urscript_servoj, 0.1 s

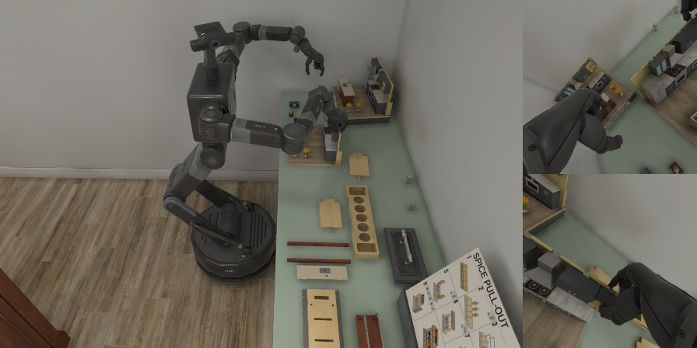R joints 85 13 -85 85 50 -82 74, 552 24 991, -3 1 -100, 100 -1 -3, 20, tips 15 22 124, 15 70 125, 7 45 62, -10 42 56, -22 42 51. L joints 122 81 -114 104 89 -59 11, 465 412 1068, 0 -1 -100, -98 22 0, 34, tips 15 -13 124, 14 -80 125, 6 -43 74, -10 -40 66, -21 -39 60. Torso joints 325. Base. Camera 305 -1453 2124, -6 72 -69, 100 5 -3
servoj([1.4896, 0.2204, -1.4828, 1.4807, 0.8808, -1.4300, 1.2911]) # right
rq_move(202) # right
set_thumb([0.015, 0.022, 0.124]) # right
set_index([0.015, 0.070, 0.125]) # right
set_middle([0.007, 0.045, 0.062]) # right
set_ring([-0.010, 0.042, 0.056]) # right
set_little([-0.022, 0.042, 0.051]) # right
servoj([2.1342, 1.4161, -1.9931, 1.8170, 1.5619, -1.0285, 0.1978]) # left
rq_move(166) # left
set_thumb([0.015, -0.013, 0.124]) # left
set_index([0.014, -0.080, 0.125]) # left
set_middle([0.006, -0.043, 0.074]) # left
set_ring([-0.010, -0.040, 0.066]) # left
set_little([-0.021, -0.039, 0.060]) # left
set_torso([0.325])
set_base([0.000, 0.000, 0.0000])

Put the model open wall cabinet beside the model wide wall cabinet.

servoj([1.4911, 0.2209, -1.4823, 1.4815, 0.8820, -1.4320, 1.2901]) # right
rq_move(199) # right
set_thumb([0.015, 0.021, 0.124]) # right
set_index([0.015, 0.071, 0.125]) # right
set_middle([0.007, 0.044, 0.063]) # right
set_ring([-0.011, 0.042, 0.056]) # right
set_little([-0.021, 0.042, 0.051]) # right
servoj([2.0798, 1.4763, -1.9932, 1.7759, 1.7228, -0.9882, -0.1518]) # left
set_thumb([0.015, -0.014, 0.124]) # left
set_index([0.014, -0.079, 0.125]) # left
set_middle([0.006, -0.044, 0.073]) # left
set_ring([-0.010, -0.040, 0.065]) # left
set_little([-0.021, -0.040, 0.060]) # left
set_base([0.000, 0.000, -0.0001])
